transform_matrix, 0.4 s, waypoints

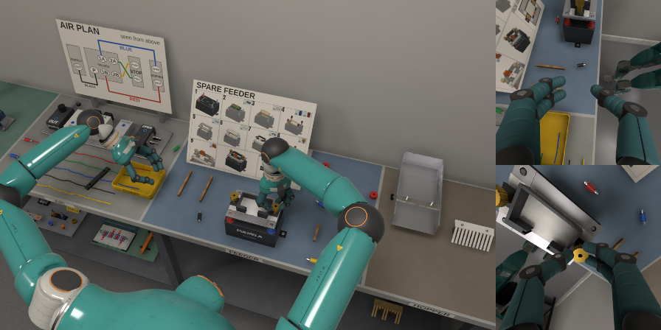R 508 -85 1010, 0 -1 -100, 66 -75 1, 14, tips 0 -15 145, 12 14 146, -12 17 146. L 482 287 1044, 5 -62 -78, -100 -9 1, 37, tips 0 27 145, 12 -27 147, -12 -26 147. Base. Camera -178 -278 2054, 59 23 -77, 33 -94 -3
right matrix: 0.753 0.658 0.000 0.508 0.658 -0.753 -0.009 -0.085 -0.006 0.006 -1.000 1.010; gripper: 0.014; thumb: 0.000 -0.015 0.145; index: 0.012 0.014 0.146; middle: -0.012 0.017 0.146
left matrix: 0.071 -0.996 0.050 0.482 -0.777 -0.087 -0.624 0.287 0.626 0.006 -0.780 1.044; gripper: 0.037; thumb: 0.000 0.027 0.145; index: 0.012 -0.027 0.147; middle: -0.012 -0.026 0.147
base: 0.000 0.000 0.000

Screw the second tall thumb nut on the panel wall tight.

right matrix: 0.984 -0.179 0.002 0.510 -0.179 -0.984 -0.005 -0.086 0.003 0.004 -1.000 1.010; gripper: 0.000; thumb: 0.000 0.011 0.131; index: 0.012 -0.005 0.138; middle: -0.012 -0.005 0.137
left matrix: 0.071 -0.996 0.050 0.482 -0.777 -0.087 -0.624 0.286 0.626 0.006 -0.780 1.045; thumb: 0.000 0.028 0.145
